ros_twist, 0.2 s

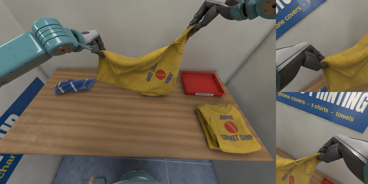R 590 -203 415, 32 42 -85, 94 -1 35, 0, tips 15 38 125, 22 49 125, 4 46 125. L 591 159 313, 36 -17 -92, -93 5 -37, 0, tips 16 -38 125, 22 -51 126, 5 -46 124. Base. Head 0 50. Camera 138 0 580, 64 0 -77, 0 -100 0

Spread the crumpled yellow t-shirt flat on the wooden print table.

right_twist: {linear: {x: -0.125, y: 0.000, z: -0.128}, angular: {x: 0.00, y: 0.16, z: 0.00}}
right_gripper: {position: 0.000}
right_thumb: {thumb_x: 0.000, thumb_y: 0.000, thumb_z: 0.000}
right_index: {index_x: 0.000, index_y: 0.000, index_z: 0.000}
right_middle: {middle_x: 0.000, middle_y: 0.000, middle_z: 0.000}
left_twist: {linear: {x: -0.128, y: 0.000, z: -0.128}, angular: {x: 0.03, y: 0.13, z: 0.03}}
left_gripper: {position: 0.000}
left_thumb: {thumb_x: 0.000, thumb_y: 0.000, thumb_z: 0.000}
left_index: {index_x: 0.000, index_y: 0.000, index_z: 0.000}
left_middle: {middle_x: 0.000, middle_y: 0.000, middle_z: 0.000}
cmd_vel: {linear: {x: 0.000, y: 0.000}, angular: {z: 0.00}}
head: {pan: 0.00, tilt: 0.00}
